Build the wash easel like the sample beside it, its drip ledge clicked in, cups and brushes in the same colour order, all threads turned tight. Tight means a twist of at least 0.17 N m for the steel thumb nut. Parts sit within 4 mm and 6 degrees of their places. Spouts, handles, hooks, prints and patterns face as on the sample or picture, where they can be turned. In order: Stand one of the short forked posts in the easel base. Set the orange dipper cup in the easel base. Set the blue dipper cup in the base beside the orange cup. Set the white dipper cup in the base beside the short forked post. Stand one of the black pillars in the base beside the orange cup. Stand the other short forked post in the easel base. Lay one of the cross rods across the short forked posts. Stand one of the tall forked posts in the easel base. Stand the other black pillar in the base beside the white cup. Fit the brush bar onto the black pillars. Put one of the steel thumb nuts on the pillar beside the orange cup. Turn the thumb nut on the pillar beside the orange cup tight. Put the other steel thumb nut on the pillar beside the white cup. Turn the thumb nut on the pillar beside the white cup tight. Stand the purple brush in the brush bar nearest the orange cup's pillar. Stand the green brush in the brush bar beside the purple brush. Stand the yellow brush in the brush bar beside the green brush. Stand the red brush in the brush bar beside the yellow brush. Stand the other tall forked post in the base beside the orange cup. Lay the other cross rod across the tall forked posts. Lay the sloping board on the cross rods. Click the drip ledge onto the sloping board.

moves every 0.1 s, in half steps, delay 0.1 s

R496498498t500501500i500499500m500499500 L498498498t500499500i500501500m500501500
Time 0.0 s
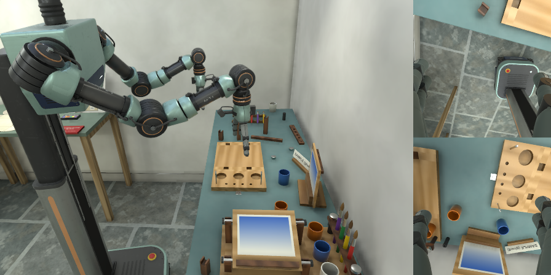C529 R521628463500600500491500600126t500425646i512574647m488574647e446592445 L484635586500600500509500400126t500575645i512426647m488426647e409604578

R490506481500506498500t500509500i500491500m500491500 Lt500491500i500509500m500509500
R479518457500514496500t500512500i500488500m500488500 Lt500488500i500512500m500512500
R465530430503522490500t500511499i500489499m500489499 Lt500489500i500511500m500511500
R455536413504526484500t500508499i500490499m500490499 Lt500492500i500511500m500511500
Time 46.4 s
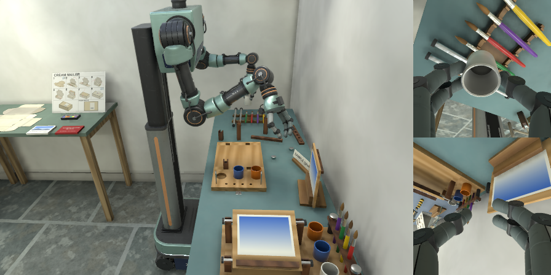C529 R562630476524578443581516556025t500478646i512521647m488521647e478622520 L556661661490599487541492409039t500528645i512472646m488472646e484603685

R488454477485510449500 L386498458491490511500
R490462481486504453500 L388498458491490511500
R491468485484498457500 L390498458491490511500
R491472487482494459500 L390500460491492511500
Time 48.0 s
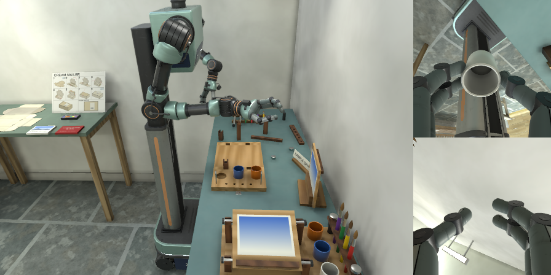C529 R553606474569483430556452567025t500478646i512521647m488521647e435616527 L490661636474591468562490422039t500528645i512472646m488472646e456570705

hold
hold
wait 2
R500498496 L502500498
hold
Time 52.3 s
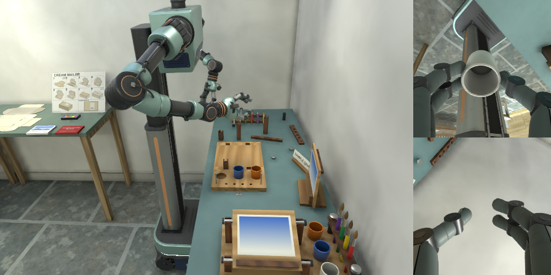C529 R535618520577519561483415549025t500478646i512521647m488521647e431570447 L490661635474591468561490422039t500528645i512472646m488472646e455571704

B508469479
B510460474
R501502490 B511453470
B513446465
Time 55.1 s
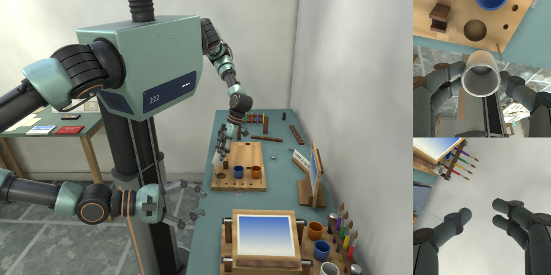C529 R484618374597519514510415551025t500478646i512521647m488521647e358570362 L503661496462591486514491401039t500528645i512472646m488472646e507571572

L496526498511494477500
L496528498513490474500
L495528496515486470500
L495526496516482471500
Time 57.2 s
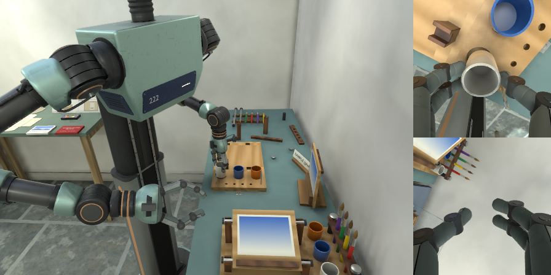C529 R484618374597519514510415551025t500478646i512521647m488521647e358570362 L502676495500600501535501406039t500528645i512472646m488472646e445591543

L504504512497500500500
L502500503
hold
hold
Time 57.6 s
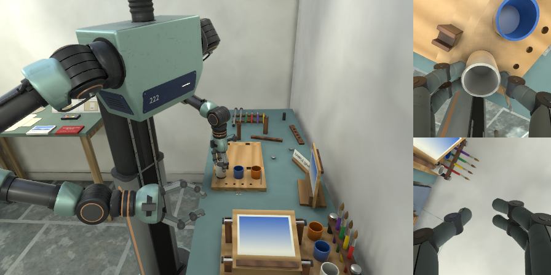C529 R484618374597519514510415551025t500478646i512521647m488521647e358570362 L503676497500600500535500406039t500528645i512472646m488472646e448590547

hold
hold
L501502502
L501506502
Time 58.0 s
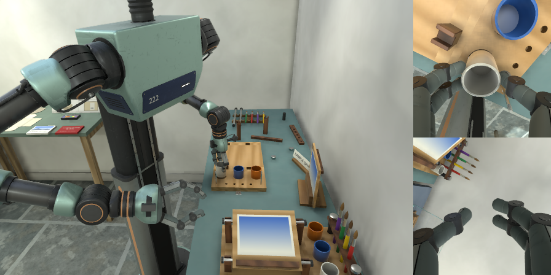C529 R484618374597519514510415551025t500478646i512521647m488521647e358570362 L503676497500600500535500406039t500528645i512472646m488472646e448590547

L500508500
L500508500
L500512500
L501516502
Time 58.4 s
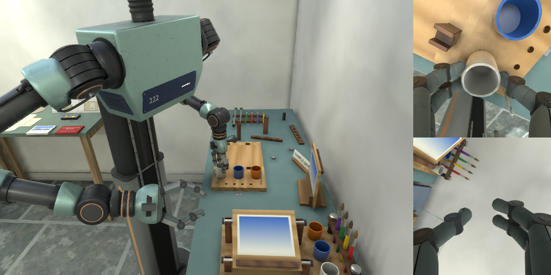C529 R484618374597519514510415551025t500478646i512521647m488521647e358570362 L503678497500600500535500406039t500528645i512472646m488472646e448590546

L503518500
L503516500
L500510500
hold
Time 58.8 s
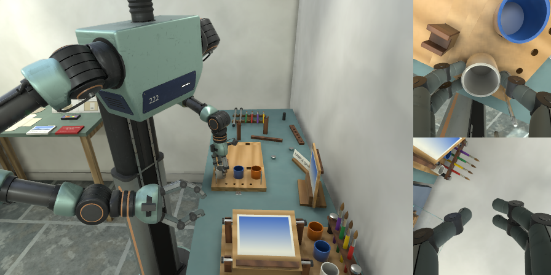C529 R484618374597519514510415551025t500478646i512521647m488521647e358570362 L503681497500600500535500406039t500528645i512472646m488472646e448592545

hold
L501500502
Lt500490497i500508498m500508498
Lt500497499i500503499m500503499
Lt500501500i500499500m500499500
Lt500502500i500498500m500498500
Lt500503500i500497500m500497500
Lt500504500i500496500m500496500
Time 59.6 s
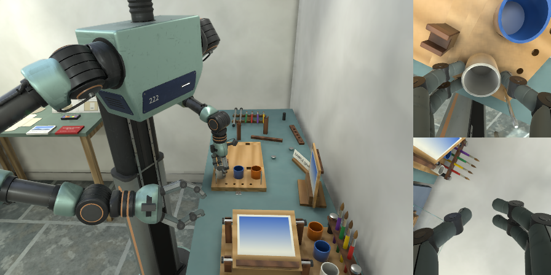C529 R484618374597519514510415551025t500478646i512521647m488521647e358570362 L503682497500600500535500406043t500531645i512471646m488471646e448592545

Lt500505500i500495500m500495500
hold
Lt500502500
hold
hold
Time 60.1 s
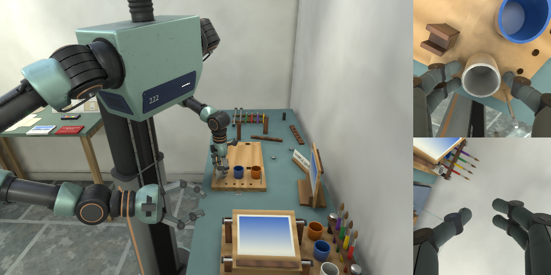C529 R484618374597519514510415551025t500478646i512521647m488521647e358570362 L503682497500600500535500406053t500535645i512466646m488466646e448592545

hold
L500496500
L500484500
L501470502
L501464502
L501466502
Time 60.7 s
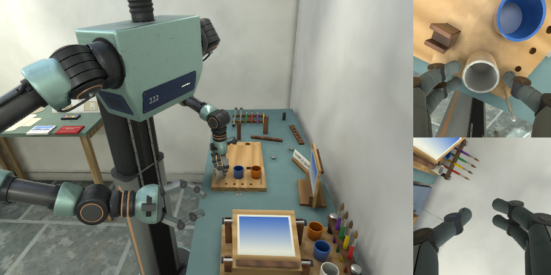C529 R484618374597519514510415551025t500478646i512521647m488521647e358570362 L503680497500600500535500406053t500535645i512466646m488466646e448591546

L500478500
hold
hold
hold
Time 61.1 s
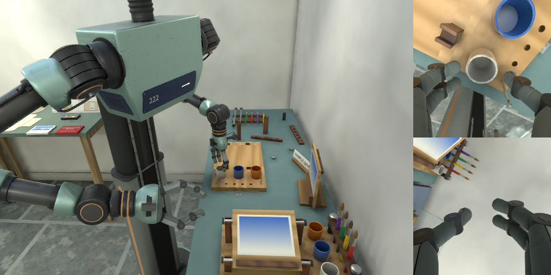C529 R484618374597519514510415551025t500478646i512521647m488521647e358570362 L503674497500600500535500406053t500535645i512466646m488466646e448589548

L526488482498518497500t500492500i500508500m500508500
L551476461493538493500t500488500i500512500m500512500
L571466445490556490500t500488500i500512500m500512500
L581464435492568489500t500497500i500502500m500502500
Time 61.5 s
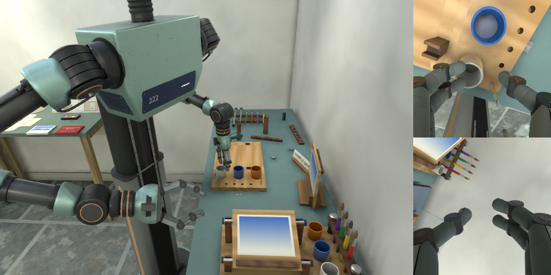C529 R484618374597519514509415551025t500478646i512521647m488521647e358570362 L509671492503600497519496402036t500527645i512474646m488474646e451592547

L587464429492574486500t500493498i500505499m500505499
L589468425492578486500t500498500i500501500m500501500
L586478424494576487500t500494498i500505499m500505499
L584486421495574489500t500501501i500501501m500501501
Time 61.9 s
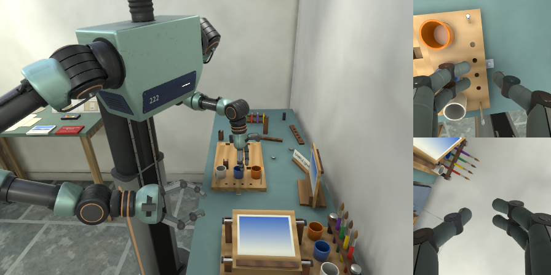C529 R484618374597519514510415551025t500478646i512521647m488521647e358570362 L525665479509599489473492404026t500521645i512478646m488478646e463605541

L579496415495572489500t500498500i500502500m500502500
L574506411494568492500t500502502i500499501m500500501
L572510405493566493500t500502500
L569508404494566495500t500502500
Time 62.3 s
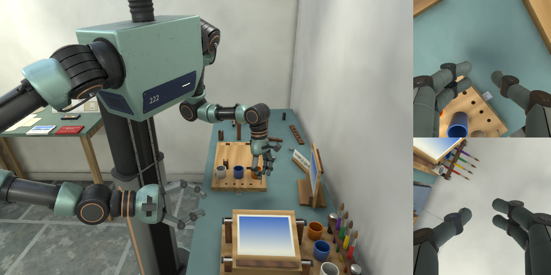C529 R484618374597519514510415551025t500478646i512521647m488521647e358570362 L543664459507598480425492434024t500521645i512479647m488479647e477617524

L568504405495568493500t500501500
L572500408499570491500
L580496419504574488500
L588494428510580486500
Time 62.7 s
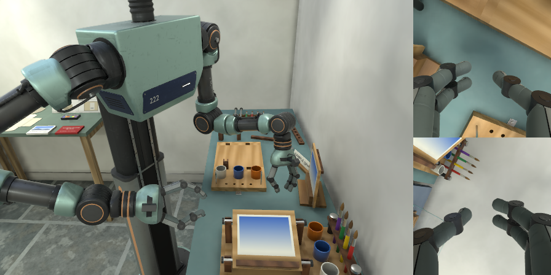C529 R485618374597519514510415551025t500478646i512521647m488521647e358570363 L557665439501597476403495476026t500522645i512479647m488479647e492623503

L596494445516584484500
L598496458518582485500
L599498467520584486500
L592504471520584491500
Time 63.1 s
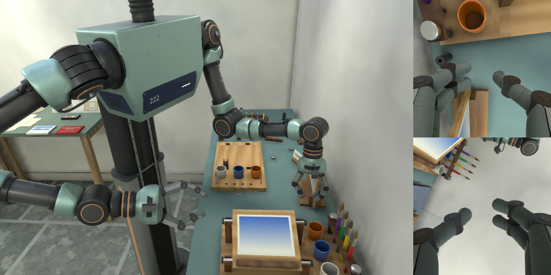C529 R485618374597519514510415551025t500478646i512521647m488521647e357570363 L574665429500599486404504527026t500522645i512479647m488479647e511619484

L585518474517584493500
L573534478512576496500
L545550490509550499500
L519554499504524499500
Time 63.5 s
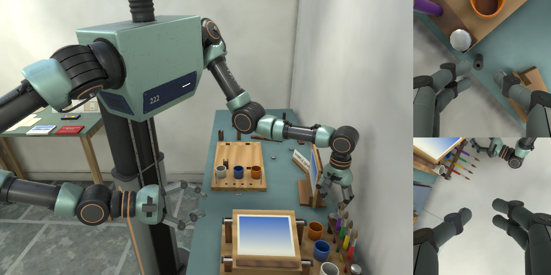C529 R485618374597519514510415551025t500478646i512521647m488521647e357570363 L594669423500600499438501578026t500522645i512479647m488479647e528609472

L500538503
hold
hold
hold
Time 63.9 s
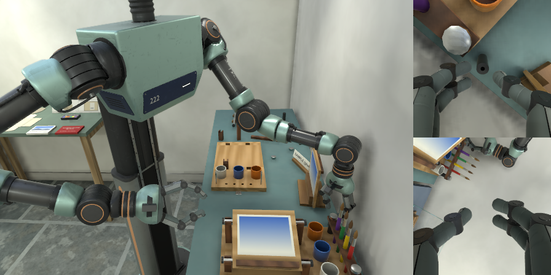C529 R485618374597519514510415551025t500478646i512521647m488521647e357570363 L595676423500600500442500582026t500522645i512479647m488479647e531606470

hold
hold
L499516506
L497532507
L497540507
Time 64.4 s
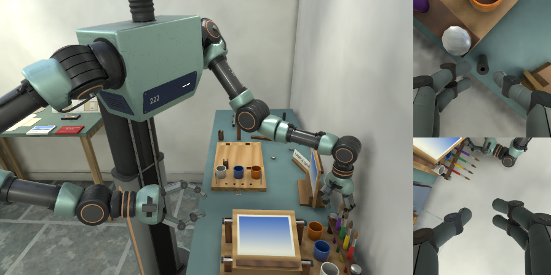C529 R485618374597519514510415551025t500478646i512521647m488521647e357570363 L595677423500600500442500581026t500522645i512479647m488479647e531606470

L498536504
L500522503
L500506503
hold
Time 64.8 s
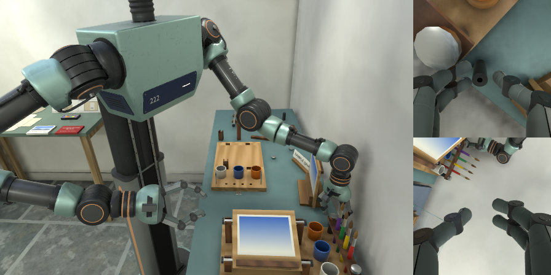C529 R485618374597519514510415551025t500478646i512521647m488521647e357570363 L594684423500600500442500581026t500522645i512479647m488479647e532605469

hold
hold
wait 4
Lt500495500i500506500m500506500
hold
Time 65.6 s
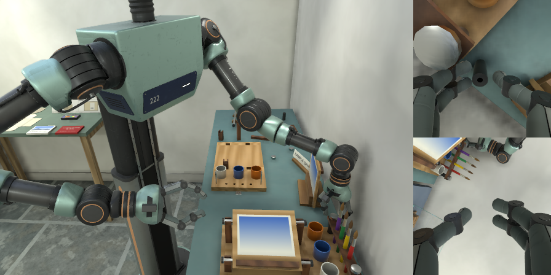C529 R485618374597519514510415551025t500478646i512521647m488521647e357570363 L594684423500600500442500581026t500522645i512479647m488480647e532605469

Lt500495500i500506500m500506500
Lt500495500i500506500m500506500
Lt500495500i500506500m500506500
Lt500495500i500506500m500506500
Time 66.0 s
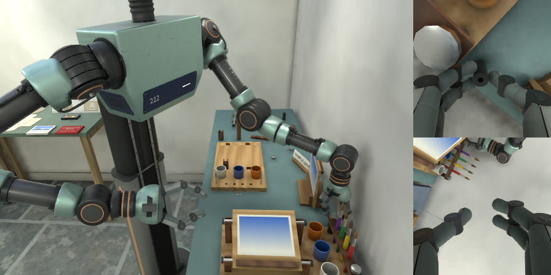C529 R485618374597519514510415551025t500478646i512521647m488521647e357570363 L594684423500600500442500581012t500516646i512486647m488487647e532605469

Lt500500499i500504499m500501499
Lt500494497i500505497m500506497
Lt500488495i500508496m500510496
Lt500485494i500509496m500511496
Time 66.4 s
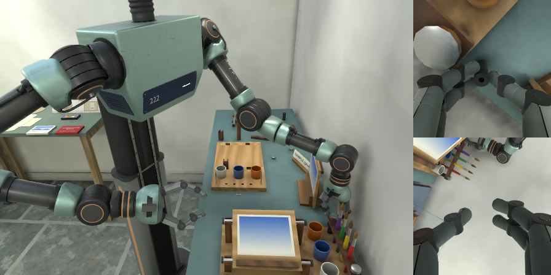C529 R485618374597519514510415551025t500478646i512521647m488521647e357570363 L594684423500600500442500581009t500515645i512489647m488489647e532605469

Lt500489496i500507498m500508497
hold
Li500507497
Li500508497
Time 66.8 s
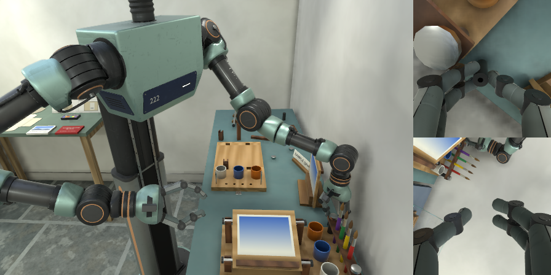C529 R485618374597519514510415551025t500478646i512521647m488521647e357570363 L594684423500600500442500581008t500514645i512489647m488489647e532605469

hold
L496482505502498499500
L491456509503496498500
L478434521507490495500
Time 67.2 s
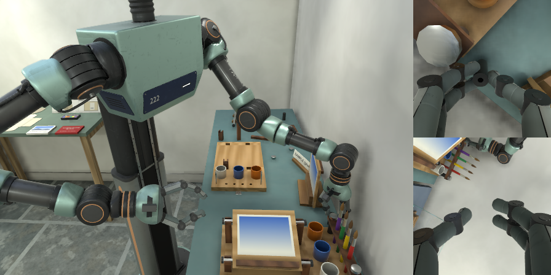C529 R485618374597519514510415551025t500478646i512521647m488521647e357570363 L594683423500600501442500581008t500514645i512489647m488489647e532606469

L462426537510482493500t500489495m500509496
L441430549507480493500t500487494i500510496m500511495
L426442555498484497500t500485494i500511496m500512495
L414456558490490500500i500511495
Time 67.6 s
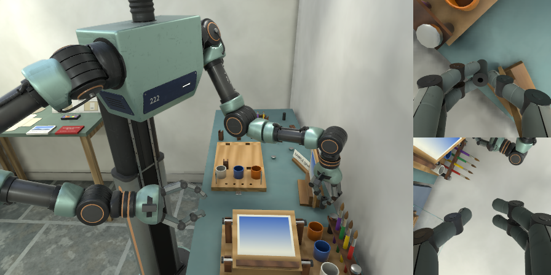C529 R485618374597519514510415551025t500478646i512521647m488521647e357570363 L585668431505600505433500574007t500513645i512489647m488489647e521613475

L409466565487496502500t500486494
L411472575486498500500
L424478586487492499500
L433484596492486496500
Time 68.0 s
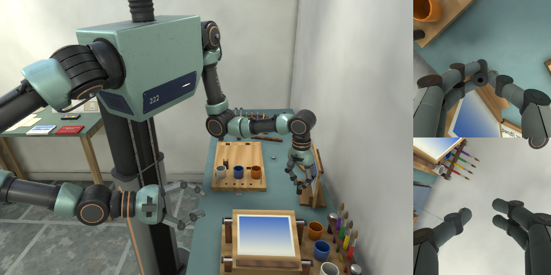C529 R485618374597519514509415551025t500478646i512521647m488521647e357570362 L568661444505600495430507571007t500513645i512489646m488489647e505621490

L441488603497482495500
L445486603499484496500t500487494i500510496m500511495
L441478600502488499500t500490496i500507497m500509497
L436476589502494503500
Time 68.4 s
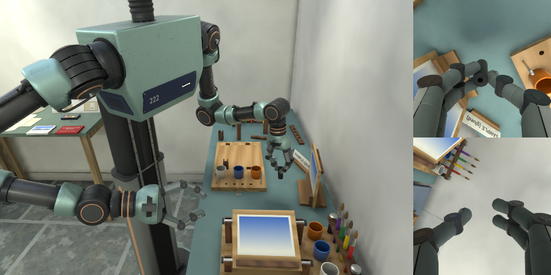C529 R485618374597519514510415551025t500478646i512521647m488521647e358570362 L556658464510599494423512562007t500513645i512489647m488489647e495621517

L431484578505500511500i500508497
L440500560506506513500t500488495i500510496m500511495
L467524533t500487494i500511496m500512495
L490534510502502503500t500490496i500508497m500509496
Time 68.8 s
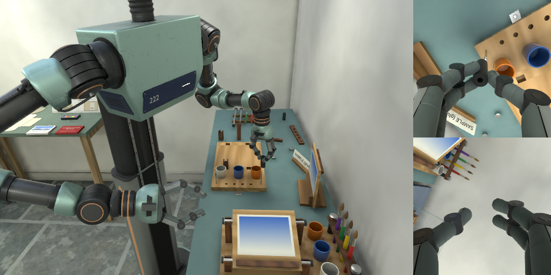C529 R484618374597519514509415551025t500478646i512521647m488521647e358570362 L543656479504600497423505563008t500513645i512489647m488489647e494610542

L500526500
hold
L500500500
hold
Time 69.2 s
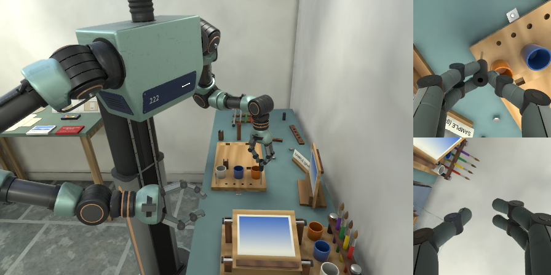C529 R484618374597519514510415551025t500478646i512521647m488521647e358570362 L543661479503600498423504564008t500513645i512489647m488489647e491610542

hold
L501502502
L503506500501500502500
hold
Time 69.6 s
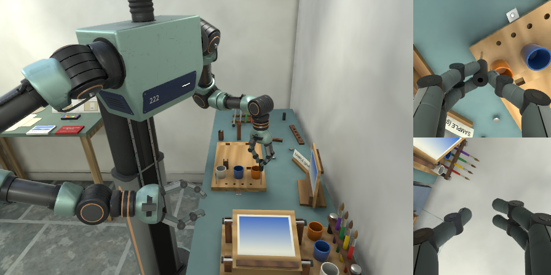C529 R484618374597519514510415551025t500478646i512521647m488521647e358570362 L543661479503600498423504564008t500513645i512489647m488489647e491610542

L502502499
L500502500
L500510500
L500526503
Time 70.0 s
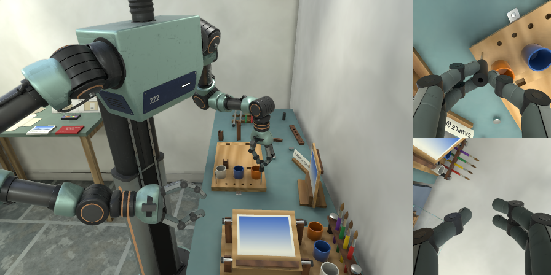C529 R485618374597519514510415551025t500478646i512521647m488521647e358570362 L543662479502600498423503564008t500513645i512489647m488489647e491611540

L500542503
L498554501
L498558501
L500554500
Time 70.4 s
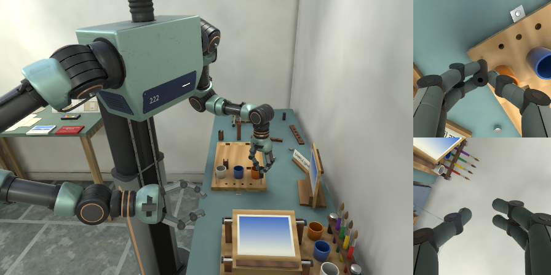C529 R484618374597519514510415551025t500478646i512521647m488521647e358570362 L543671479502600498423503564008t500513645i512489647m488489647e487613537

L501548502
L501530502
L500510503
hold
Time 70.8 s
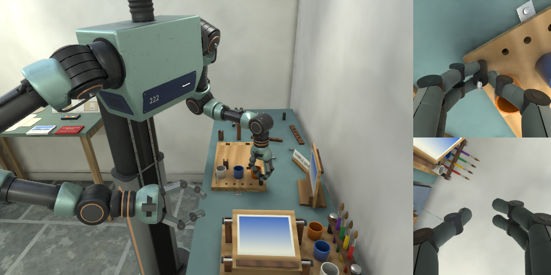C529 R484618374597519514510415551025t500478646i512521647m488521647e358570362 L543679479502600498423503564008t500513645i512489647m488489647e484614534

Lt500489495i500509496m500510496
Lt500490496i500508497m500509497
hold
Lt500495498i500504498m500505498
Lt500501500i500501500m500501500
L500498500t500502500i500499500m500499500
Lt500503500i500498500m500497500
Lt500503500i500496500m500496500
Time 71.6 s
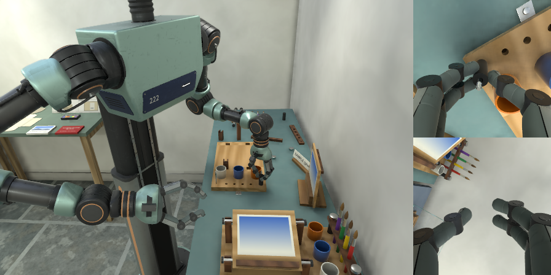C529 R484618374597519514510415551025t500478646i512521647m488521647e358570362 L543679479503600498423503564011t500515645i512488647m488488647e484614534

Lt500506500i500492500m500492500
Lt500504500i500492499m500492499
Lm500495499
Li500498500m500499500
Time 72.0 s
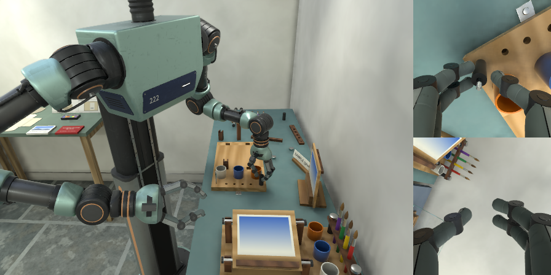C529 R484618374597519514510415551025t500478646i512521647m488521647e358570362 L543679479503600498423503564022t500520645i512481647m488481647e484614534

hold
Li500501500
Li500501500
L500492503
L500480503
L500470503
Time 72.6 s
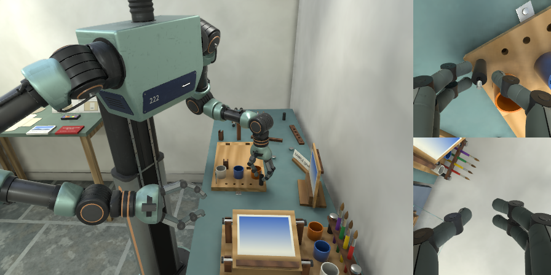C529 R484618374597519514510415551025t500478646i512521647m488521647e358570362 L543678479503600498423503564024t500521645i512480646m488480647e484614534

L498466501
L498474501
hold
L501496502
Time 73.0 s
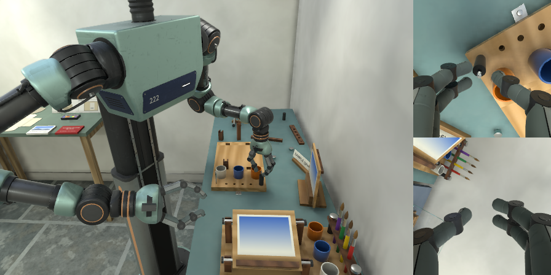C529 R484618374597519514510415551025t500478646i512521647m488521647e358570362 L543673479503600498423503564024t500521645i512480646m488480647e485613536

hold
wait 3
L500500500
hold
hold
